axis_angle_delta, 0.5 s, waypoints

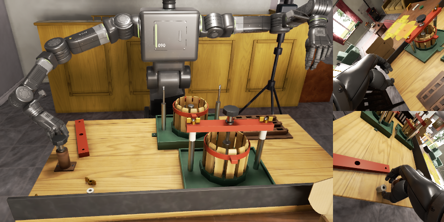R 410 -494 63, 0 0 -100, 24 97 0, 33, tips 15 23 125, 24 71 125, 6 71 125, -10 40 66, -22 39 60. L 418 505 371, 0 0 -100, -96 26 0, 19, tips 15 -29 125, 24 -64 126, 7 -64 126, -10 -40 66, -21 -39 60. Base. Camera 1340 -110 674, -88 7 -46, 7 100 0

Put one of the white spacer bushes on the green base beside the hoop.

right position: 0.1 -0.1 -2.0; gripper: 3.2; thumb: 0.0 0.0 0.0; index: 0.0 0.0 0.0; middle: 0.0 0.0 0.0; ring: 0.0 0.0 -0.1; little: 0.0 0.0 0.0
left position: 0.0 0.0 0.0; thumb: 0.0 0.0 0.0; index: 0.0 0.0 0.0; middle: 0.0 0.0 0.0; ring: 0.0 0.0 0.0; little: 0.0 0.0 0.0
base: 0.0 0.0 0.0
